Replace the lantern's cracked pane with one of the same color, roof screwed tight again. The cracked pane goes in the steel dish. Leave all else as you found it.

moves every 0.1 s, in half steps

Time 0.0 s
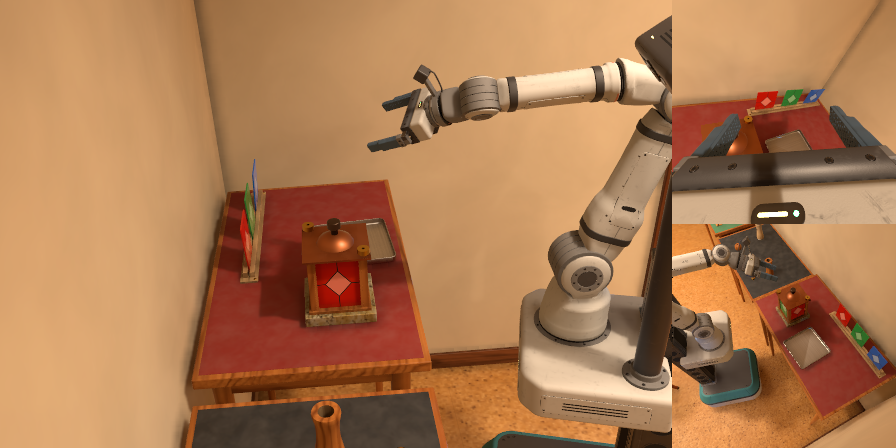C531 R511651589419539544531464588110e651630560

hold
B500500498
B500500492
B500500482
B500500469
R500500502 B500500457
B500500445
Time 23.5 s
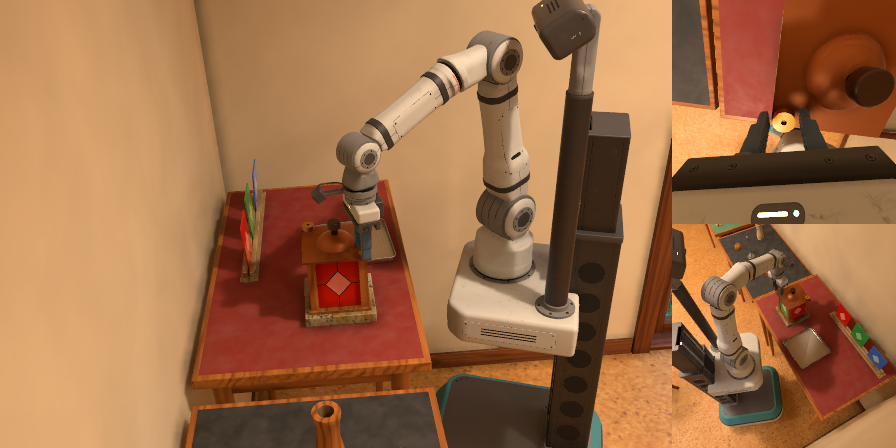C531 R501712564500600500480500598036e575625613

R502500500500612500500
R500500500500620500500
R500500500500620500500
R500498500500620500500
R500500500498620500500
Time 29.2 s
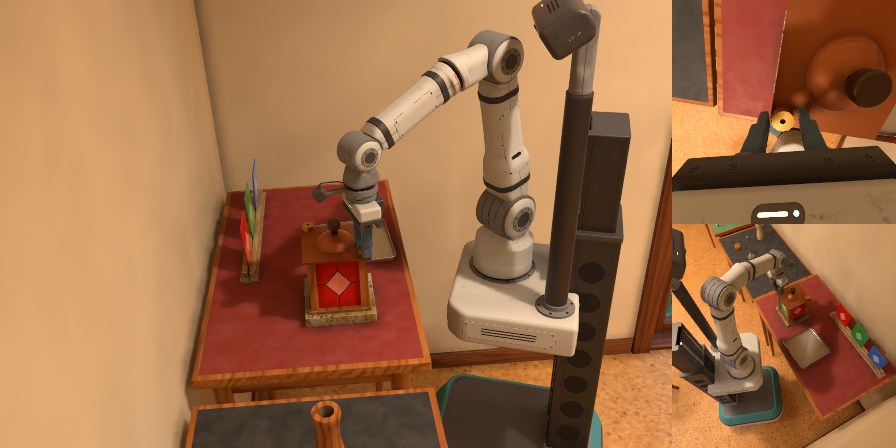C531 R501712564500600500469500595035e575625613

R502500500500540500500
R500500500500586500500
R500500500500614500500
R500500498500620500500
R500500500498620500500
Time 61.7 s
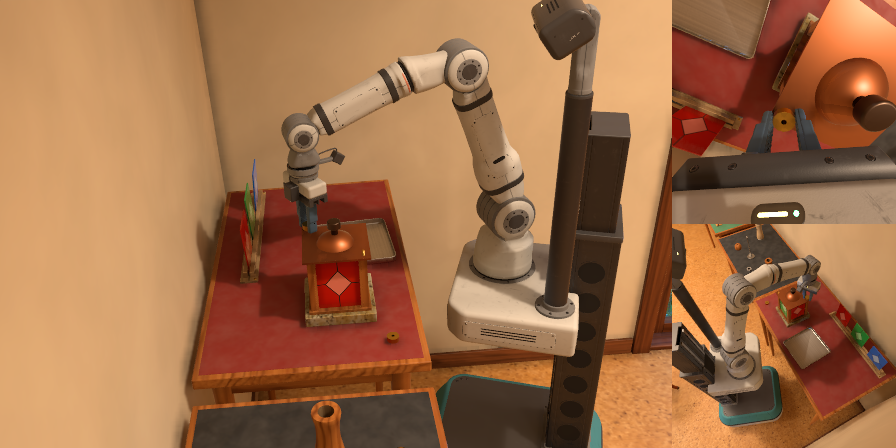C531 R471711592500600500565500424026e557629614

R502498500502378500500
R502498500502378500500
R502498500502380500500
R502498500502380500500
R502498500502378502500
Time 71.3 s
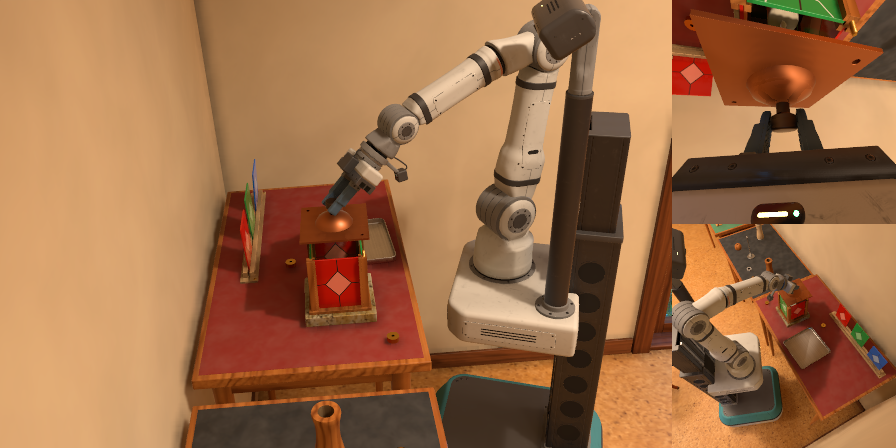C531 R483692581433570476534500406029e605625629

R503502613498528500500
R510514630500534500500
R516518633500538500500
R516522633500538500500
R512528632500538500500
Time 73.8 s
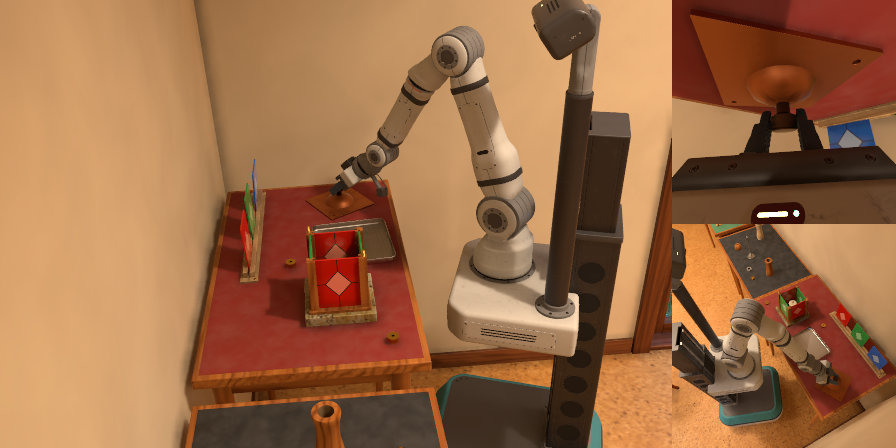C531 R483746701443569544439500421029e560630643

hold
R500498500500500500500
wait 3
R500500500500500500526
hold
hold
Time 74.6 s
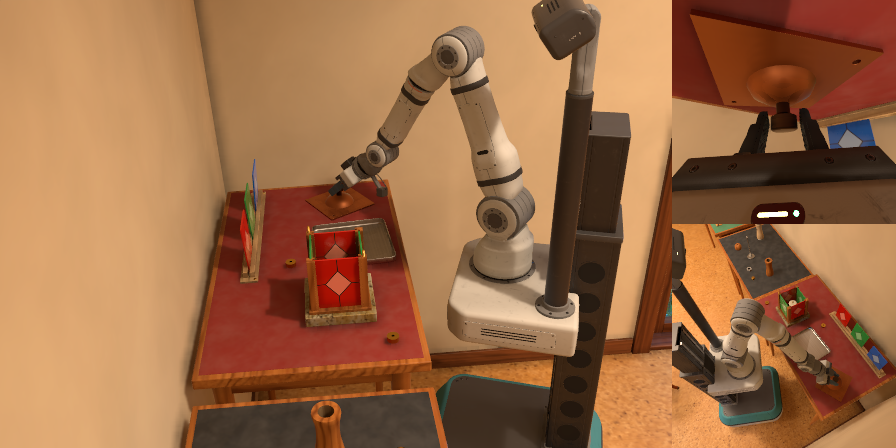C531 R483746701443569544439500421041e560630643

hold
hold
hold
hold
R509484493
R518462483500500498471
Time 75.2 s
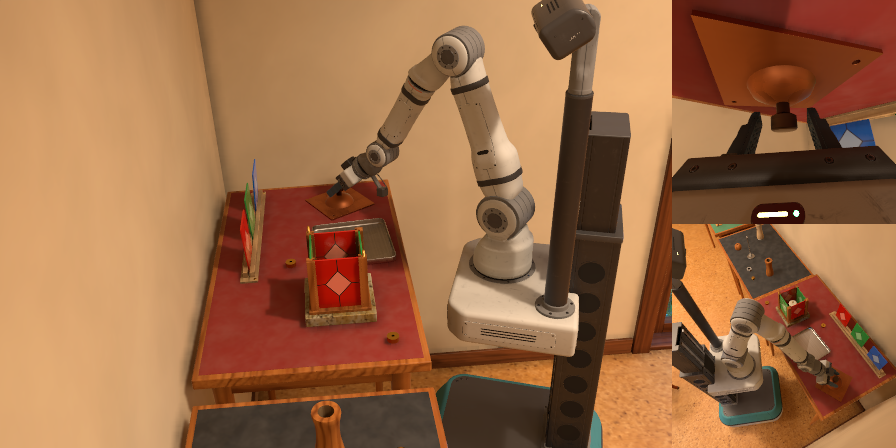C531 R484745701443569544439500421055e561629642

R521442468501494494500
R517436453502486490500
R501446427505468481500
R485464401507448469500
R481476386510436462500
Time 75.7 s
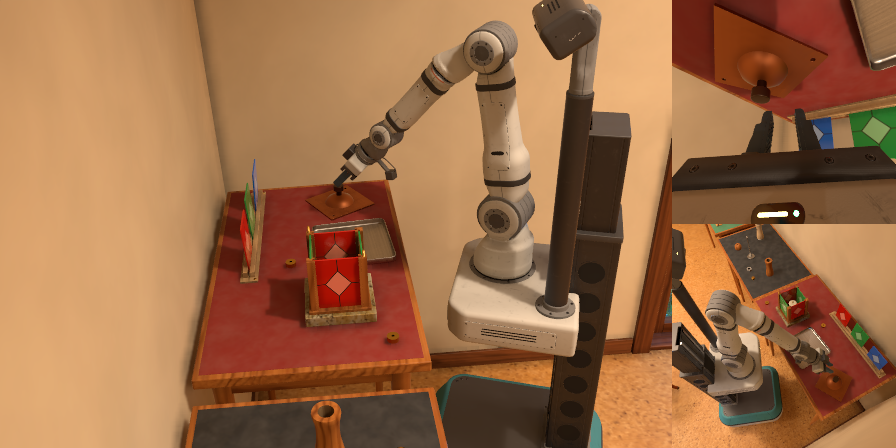C531 R486731685444576534459510410026e577625629

R486476379510430462500
R497472373511426464500
R505468376511424464500
R516468376511424466500
R522466379509424468500
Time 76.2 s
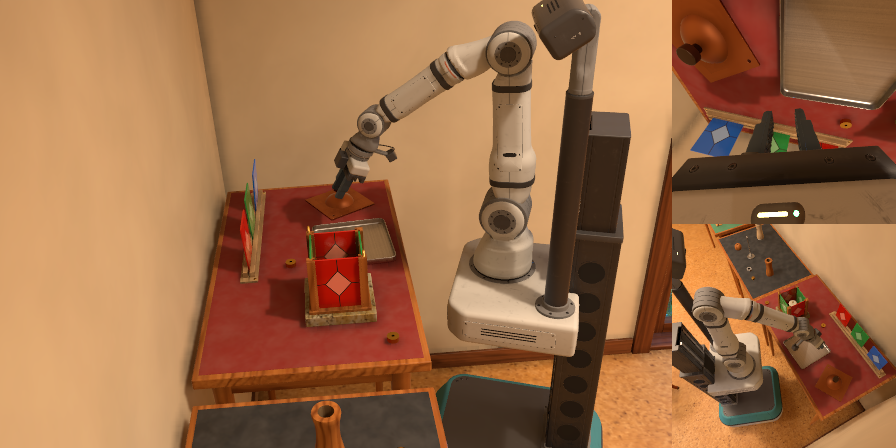C531 R486724653458590510528524407026e587624622

R524464381510426470500
R525462383508428472500
R525464383506430475500
R527464383505432477500
R525466383505434477500
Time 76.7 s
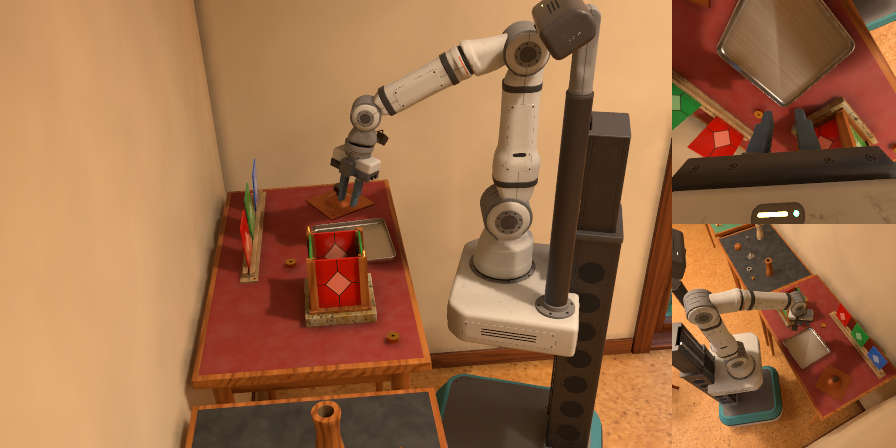C531 R494714622478598496582516446026e593624622

R521466384507440479500
R516470382507446483500
R514474382506452485500
R513480385506458487500
R509486389506466489500
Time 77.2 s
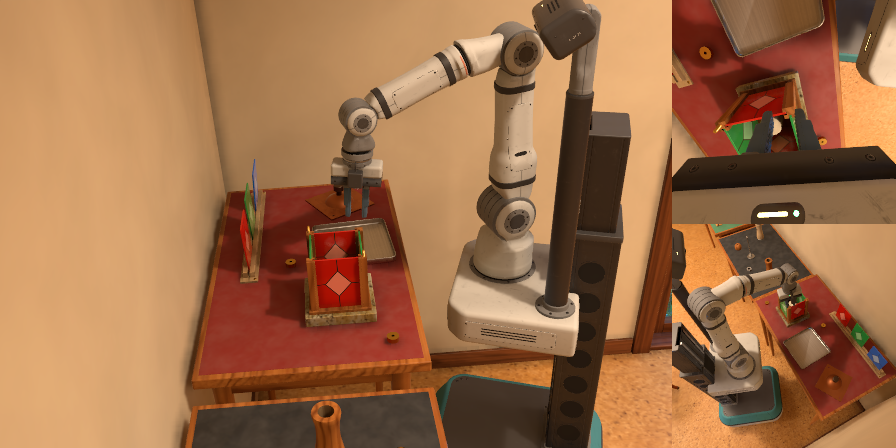C531 R499706592496600497599504491026e586624621

R509492410505474491500
R507496438503484495500
R503498467502492498500
hold
hold
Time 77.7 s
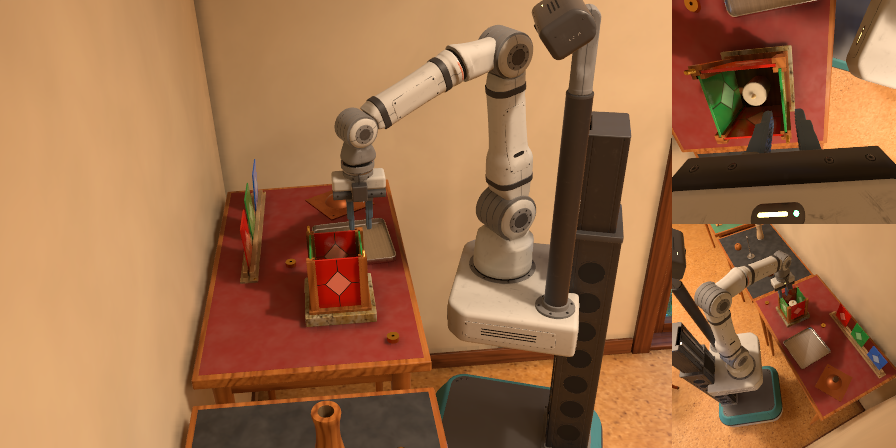C531 R500705578500600501600500504026e581624618

hold
R500504500
R500520500
R500538502
R500542502
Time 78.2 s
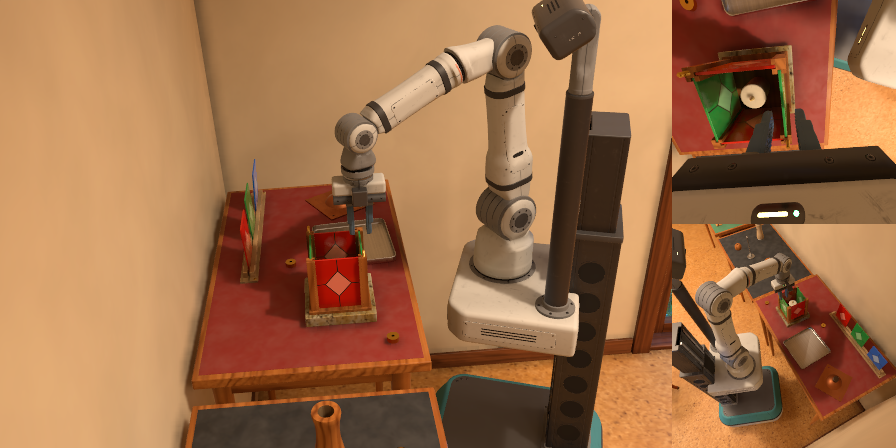C531 R500709578500600500600500504026e580624618

R500538500
R500536500
R500534500
R500528500
R502522500
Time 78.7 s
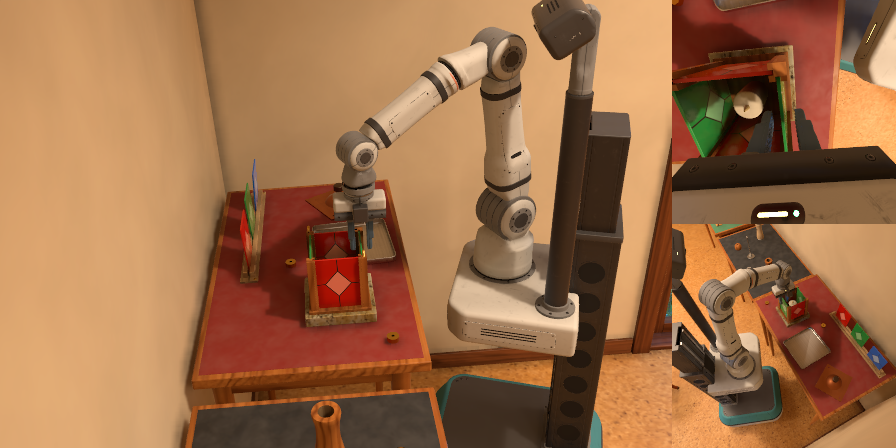C531 R500718579500600500600500504026e577624616

R500512500
R500504500
hold
R500500500500500500474
hold
hold
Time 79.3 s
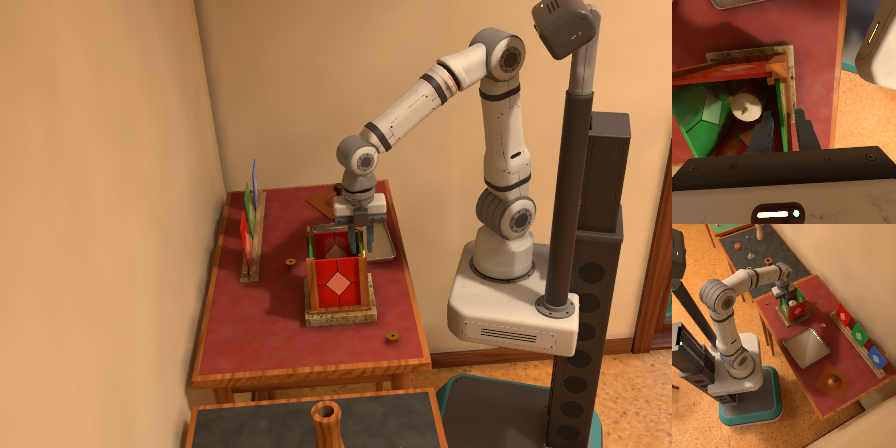C531 R500720579500600500600500504022e576624616

hold
hold
hold
hold
hold
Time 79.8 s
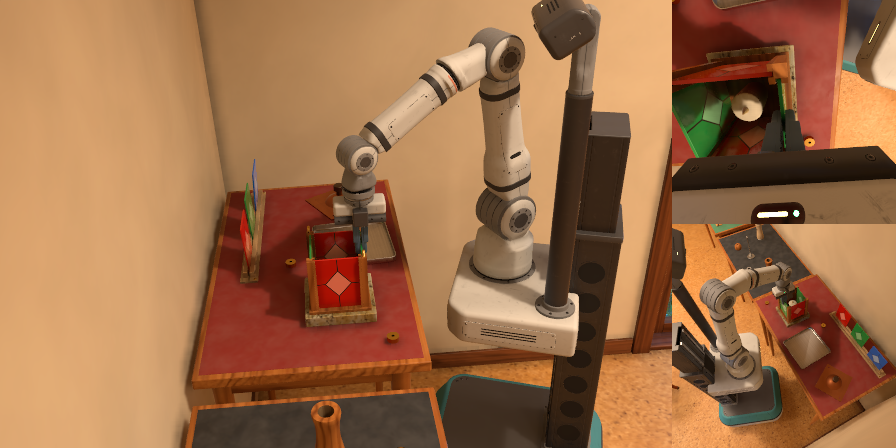C531 R500720579500600500600500504003e576624616

R502470500
R502438500
R502414500
R502408502
R502404500
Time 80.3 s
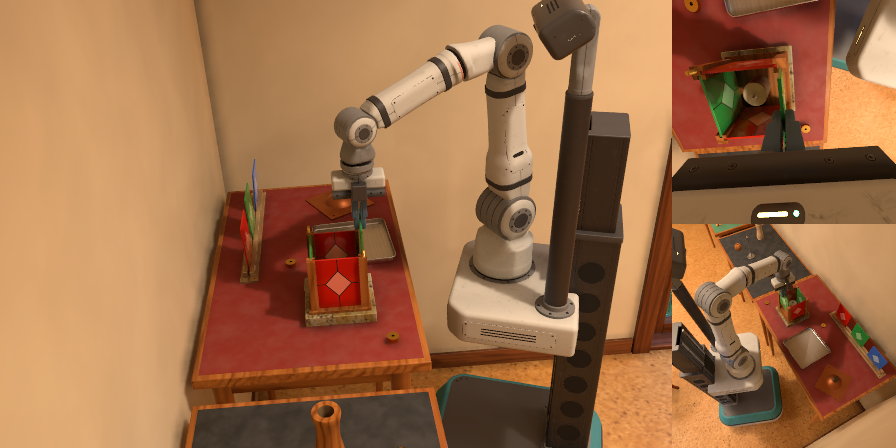C531 R500702579500600500600500504003e581624618

R502404500
R500406500
R499410504498502498500
R498426527495514493500
R496450555489530483500
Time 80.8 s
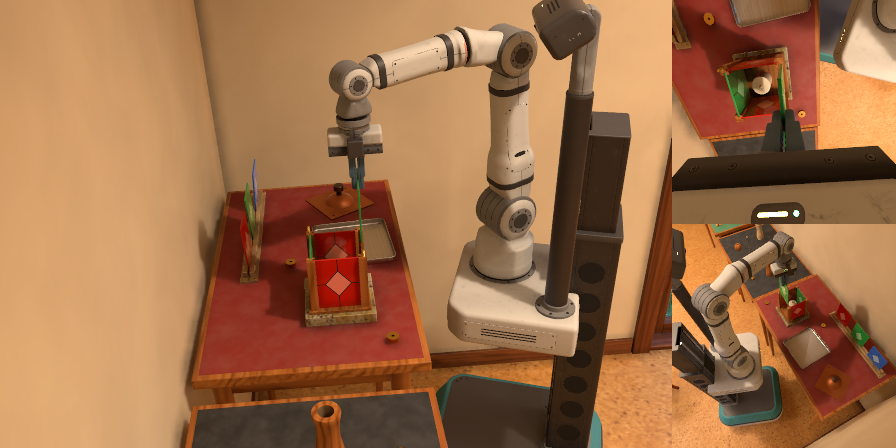C531 R500680582504600498600496497003e583624620

R495484584482548474500
R497512602477560469500
R502522607473564470500
R503522603469566470500
R503530597466568473500
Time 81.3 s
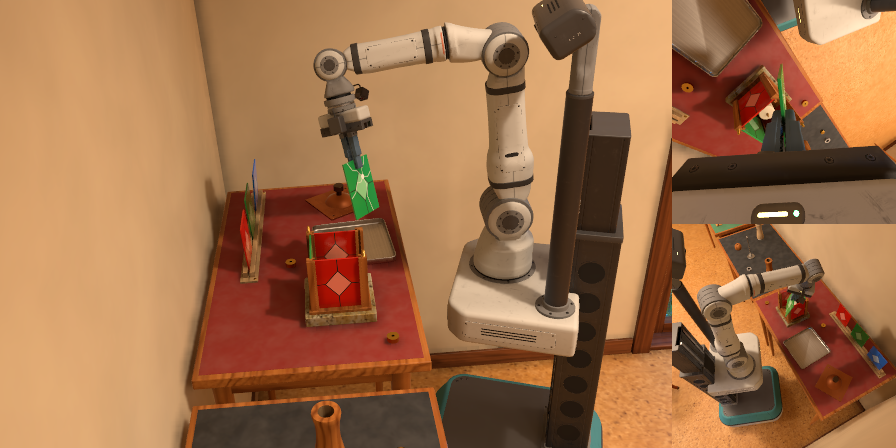C531 R500683608520591465579464451003e581624622

R496544592462570475500
R491560584460570478500
R487572577461570482500
R486586569463570483500
R487594563467570485500
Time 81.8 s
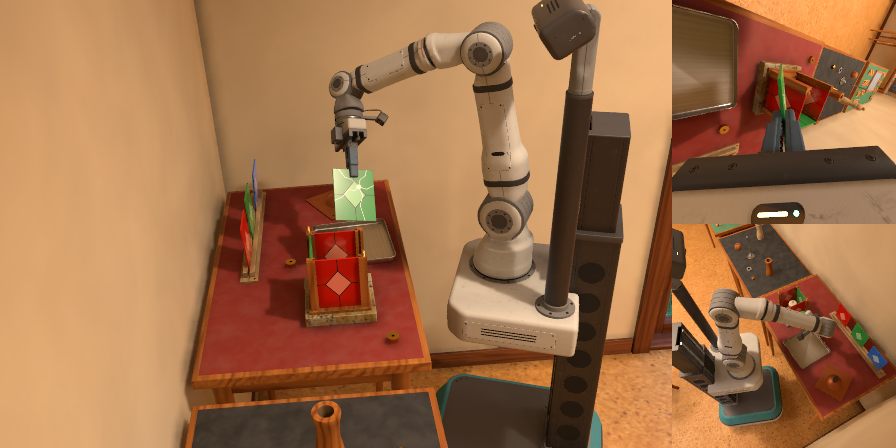C531 R497701628499569428530431434003e574625629

R493598560471570484500
R499598559473570482500
R507596560473570482500
R513594559477566481500
R515582544483550484500
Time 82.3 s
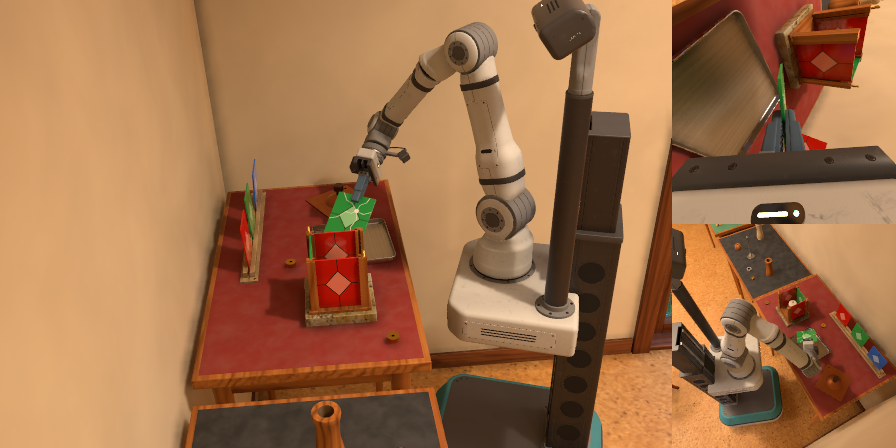C531 R497727643461554425479416450003e567628642

R512564524490530489500
R505542509
R503524504500504500500
hold
hold
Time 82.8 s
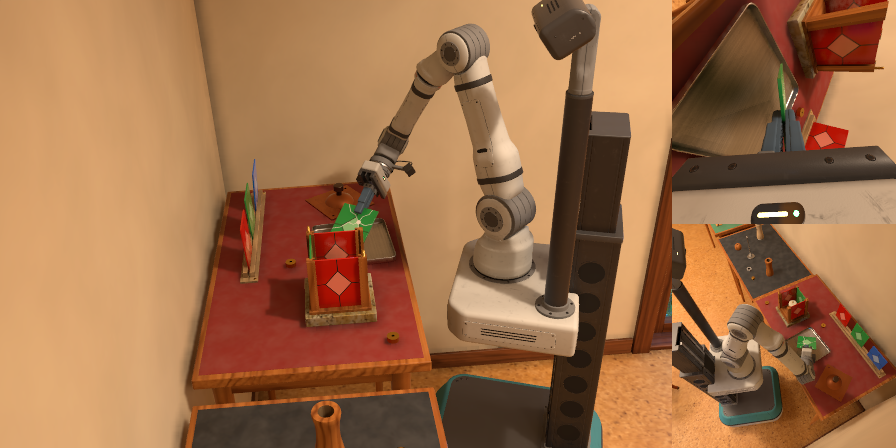C531 R499735646455553428472415455003e564630648

hold
hold
R500500498
R497504496
R497506494
R497508494498500500500
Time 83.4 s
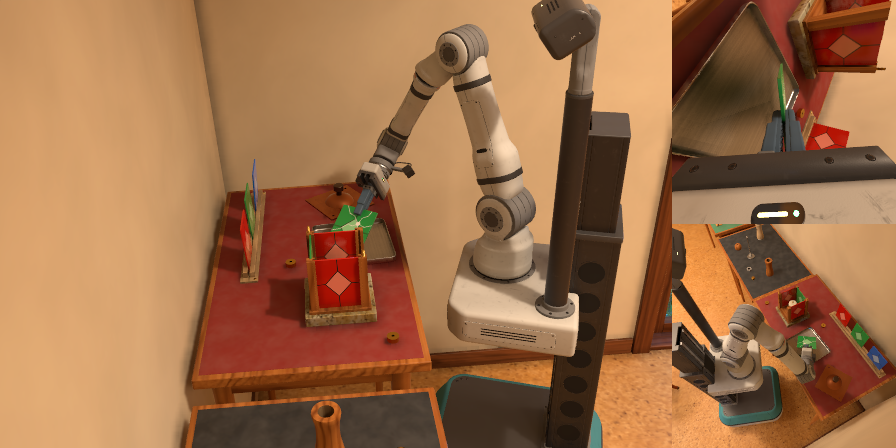C531 R498736645456553428472415455003e563630648

R497508494
R495508495
R495508495
R497510496
R499510496
